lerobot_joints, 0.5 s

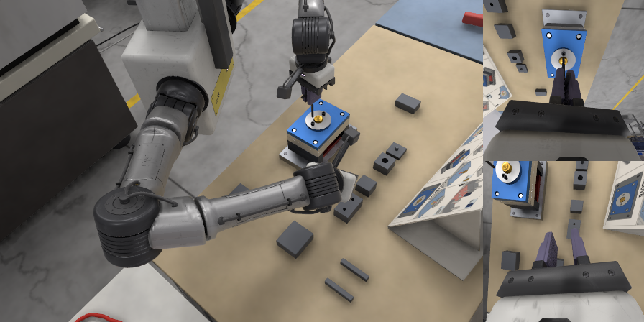R joints -21 114 18 119 143 -48 122, 430 -304 179, 16 63 -76, 97 -24 0, 26. L joints 138 -1 -112 105 137 -64 136, 350 -101 216, 0 -1 -100, -79 62 0, 4. Torso joints 242. Base. Camera 459 -827 967, -25 55 -80, 96 22 -15
{"right_j1.pos": -20.7, "right_j2.pos": 114.3, "right_j3.pos": 18.2, "right_j4.pos": 119.4, "right_j5.pos": 142.7, "right_j6.pos": -48.0, "right_j7.pos": 122.1, "right_grip.pos": 28, "left_j1.pos": 138.2, "left_j2.pos": -0.9, "left_j3.pos": -111.8, "left_j4.pos": 104.5, "left_j5.pos": 136.9, "left_j6.pos": -63.6, "left_j7.pos": 135.9, "left_grip.pos": 4, "t1.pos": 242.2, "forward.pos": 0.0, "left.pos": 0.0, "turn_left.pos": 0.0}

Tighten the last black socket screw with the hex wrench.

{"right_j1.pos": -20.7, "right_j2.pos": 114.4, "right_j3.pos": 18.2, "right_j4.pos": 119.4, "right_j5.pos": 142.7, "right_j6.pos": -47.9, "right_j7.pos": 122.1, "right_grip.pos": 28, "left_j1.pos": 139.0, "left_j2.pos": -2.5, "left_j3.pos": -114.2, "left_j4.pos": 105.2, "left_j5.pos": 138.0, "left_j6.pos": -61.0, "left_j7.pos": 144.4, "left_grip.pos": 0, "t1.pos": 242.2, "forward.pos": 0.0, "left.pos": 0.1, "turn_left.pos": 0.0}
